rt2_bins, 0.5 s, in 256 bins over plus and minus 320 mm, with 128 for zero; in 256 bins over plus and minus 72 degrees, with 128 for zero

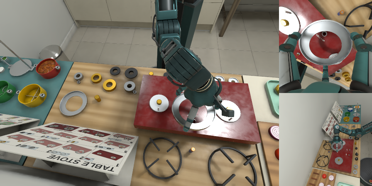R 418 411 154, 2 5 -100, 69 -72 -2, 146, tips 0 -82 153, 70 40 153, -70 40 153. Base. Camera 680 435 654, -33 -38 -87, -65 75 -8

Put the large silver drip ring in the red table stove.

0 89 163 122 124 130 154 30 128 128 128 128 128 128 128 128 128 128 128 128
